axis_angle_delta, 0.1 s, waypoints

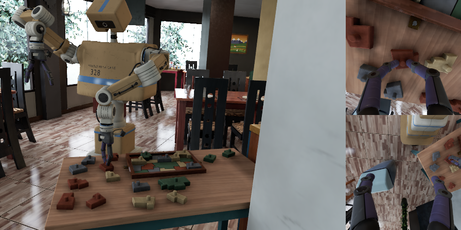R 359 -198 1089, 0 0 -100, 0 100 0, 126, tips 0 -74 146, 0 74 147. L 369 172 757, 1 0 -100, 60 80 1, 15, tips 0 14 146, 0 -17 147. Base. Camera 1349 796 1261, -92 -30 -23, -32 95 5

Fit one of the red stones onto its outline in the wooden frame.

right position: 0.0 0.0 0.0
left position: 0.0 0.0 -0.1; rotation: -0.06 -0.92 0.39 0.1; gripper: 0.9; thumb: 0.0 -0.4 0.0; index: 0.0 0.4 0.0
base: 0.1 -0.1 0.0
